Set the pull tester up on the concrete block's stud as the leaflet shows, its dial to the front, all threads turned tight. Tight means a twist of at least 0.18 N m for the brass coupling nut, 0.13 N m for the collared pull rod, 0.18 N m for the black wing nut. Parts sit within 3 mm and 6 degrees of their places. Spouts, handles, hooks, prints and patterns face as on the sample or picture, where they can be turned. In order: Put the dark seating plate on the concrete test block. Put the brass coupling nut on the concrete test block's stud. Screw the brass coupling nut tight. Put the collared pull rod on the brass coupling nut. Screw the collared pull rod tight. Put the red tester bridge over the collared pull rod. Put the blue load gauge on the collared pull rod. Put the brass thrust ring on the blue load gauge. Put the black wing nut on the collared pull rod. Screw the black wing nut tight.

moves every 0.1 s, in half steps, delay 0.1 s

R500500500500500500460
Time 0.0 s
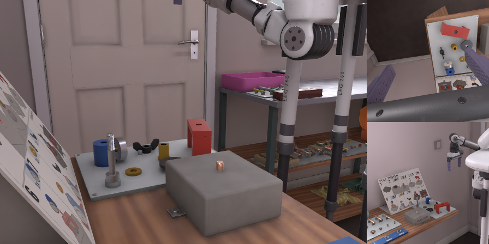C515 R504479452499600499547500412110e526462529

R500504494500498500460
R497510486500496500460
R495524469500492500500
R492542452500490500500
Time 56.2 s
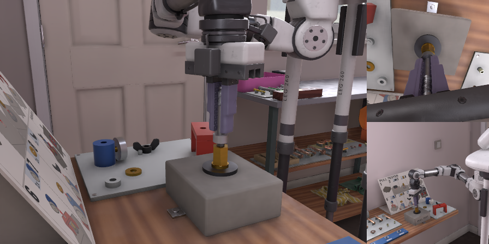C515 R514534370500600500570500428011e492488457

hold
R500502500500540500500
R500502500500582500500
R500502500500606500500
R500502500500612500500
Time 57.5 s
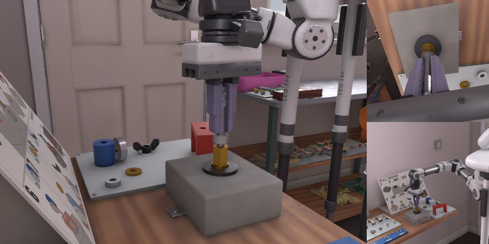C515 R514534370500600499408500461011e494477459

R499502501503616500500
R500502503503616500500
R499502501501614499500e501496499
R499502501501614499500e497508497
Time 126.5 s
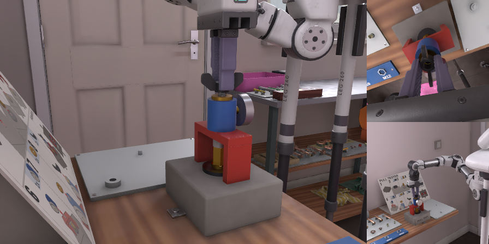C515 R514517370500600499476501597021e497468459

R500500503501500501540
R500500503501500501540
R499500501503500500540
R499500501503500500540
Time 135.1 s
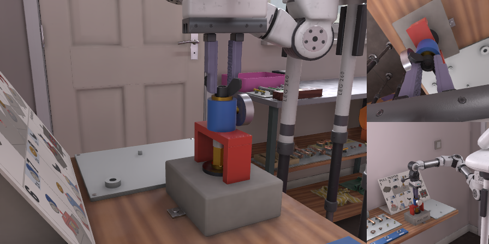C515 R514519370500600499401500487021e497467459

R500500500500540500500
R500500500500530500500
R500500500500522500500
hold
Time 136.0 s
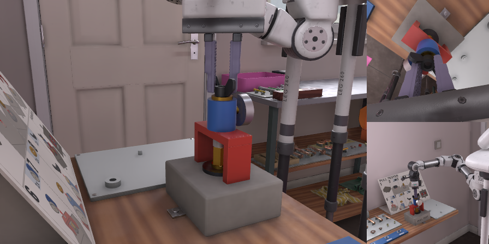C515 R514519370500600500402500522021e497467459

hold
hold
hold
hold
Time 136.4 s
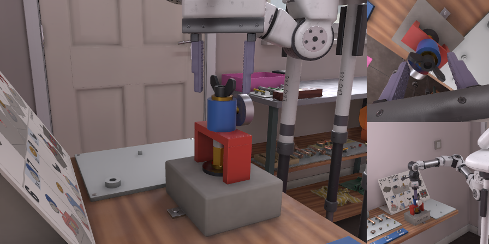C515 R514519370500600500403500523060e497467459

hold
R500496500
R500486500
R500466500
R500446500
R500436500
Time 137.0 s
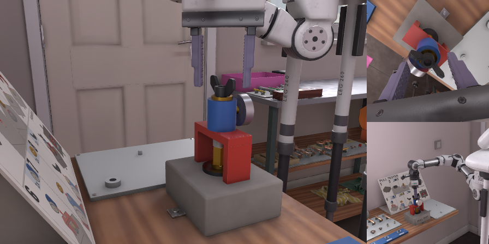C515 R514515370500600499403500523060e498466459

R500436500
R500448500
R500464500
R500482500
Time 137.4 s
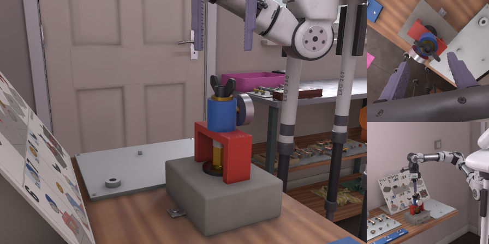C515 R514502370500600500403500522060e500461458

hold
hold
R500500500
hold
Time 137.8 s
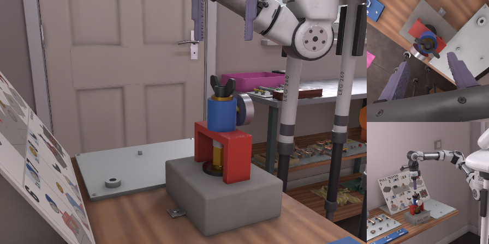C515 R514500370500600500403500522060e501460458

hold
hold
hold
hold
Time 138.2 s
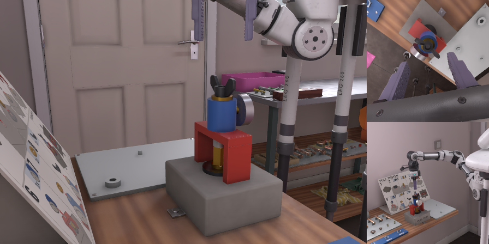C515 R514500370500600500403500522060e501460458

hold
hold
hold
hold
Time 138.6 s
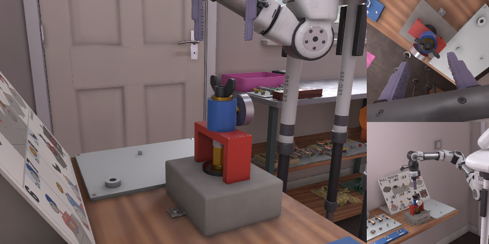C515 R514500370500600500403500522060e501460458

done
